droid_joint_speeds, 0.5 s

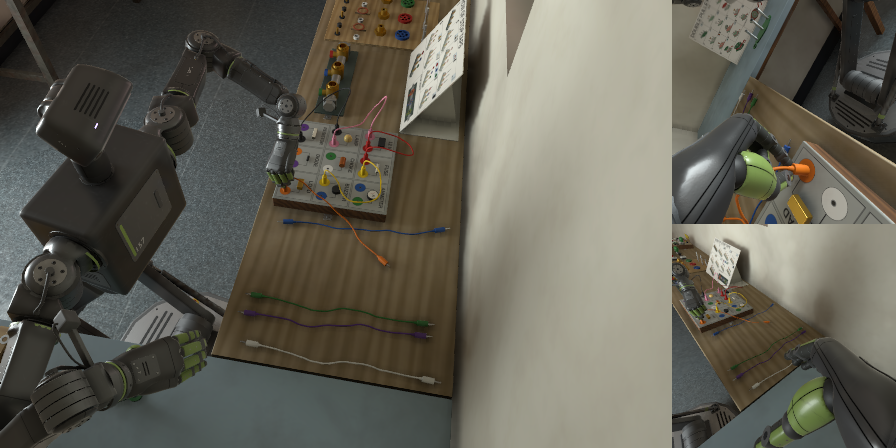R joints 72 74 -25 106 -52 97 -162, 320 -281 378, -31 39 -87, 77 64 1, 96, tips 15 -12 123, 21 106 124, 4 106 125, -13 107 122, -28 104 102. L joints 94 107 -107 122 122 -67 -101, 260 359 76, 24 -5 -97, 17 98 0, 0, tips 11 -39 123, 17 -52 124, 7 -44 67, -10 -42 59, -22 -40 54. Torso joints 397. Base. Camera 698 -531 1247, -18 56 -81, 94 33 2

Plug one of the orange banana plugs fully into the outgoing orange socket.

[-0.02, 0.02, 0.01, 0.00, 0.01, -0.01, -0.02, 0.00, 0.000, 0.000, 0.000, 0.000, 0.000, 0.000, 0.000, 0.000, 0.000, 0.000, 0.000, 0.000, 0.000, 0.000, 0.000, 0.08, 0.05, 0.11, 0.06, 0.02, -0.14, 0.12, 0.86, 0.000, 0.035, 0.004, -0.003, -0.038, 0.005, 0.000, 0.002, 0.009, 0.000, 0.003, 0.012, 0.002, 0.004, 0.008, 0.002, 0.000, 0.000, 0.000]
